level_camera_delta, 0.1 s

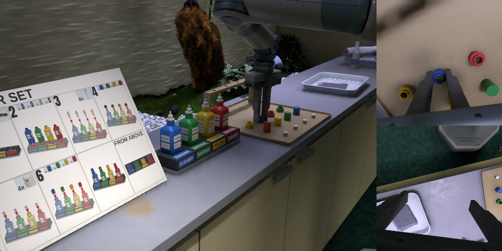R 666 149 1607, 0 100 0, -86 0 -52, 128. L 256 438 1373, 0 100 0, 82 0 57, 26. Base. Camera 458, 0 32 95, 100 -1 0

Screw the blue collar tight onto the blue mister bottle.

R500500500 L500499500500500500474 B500500500
